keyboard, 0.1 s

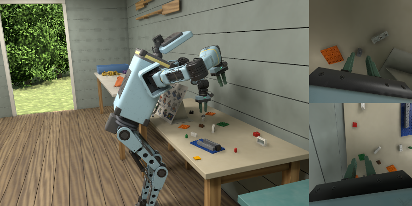R 421 292 1681, 31 95 6, -80 29 -53, 24. L 357 560 2034, 1 100 -1, -90 0 -43, 33. Base. Camera 615, -1 23 97, 100 4 0

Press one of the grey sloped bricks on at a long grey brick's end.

L> d1 f9 w1 x17
